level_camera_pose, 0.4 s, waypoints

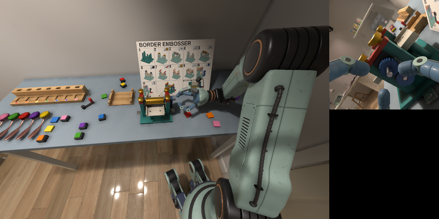R 64 401 374, -100 -1 -8, -1 100 7, 44, tips 0 -30 132, 26 15 132, -26 15 132. Base. Camera 507, 0 80 60, 100 0 0
R516600344400499492499600507044t500500500i500500500m500500500 B500500500

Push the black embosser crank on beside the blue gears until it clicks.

R513582343400503492502600510037t500503500i496498500m503498500
